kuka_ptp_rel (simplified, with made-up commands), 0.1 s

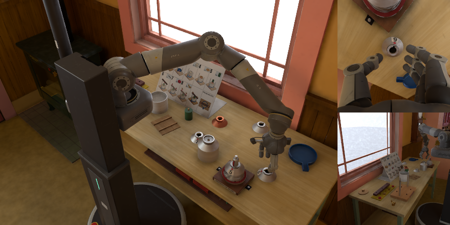R joints 31 76 -48 75 -98 -67 68, 409 -549 98, 3 3 -100, 79 62 4, 58, tips 0 -42 176, 30 40 178, 0 40 178, -30 40 178. Torso joints 886. Base. Camera -569 -915 1219, 54 55 -64, 68 -73 -5

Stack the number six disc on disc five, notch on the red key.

PTP_REL {A1 0.21, A2 0.99, A3 0.29, A4 -0.51, A5 0.35, A6 0.64, A7 1.83}
GRIP(60.8)
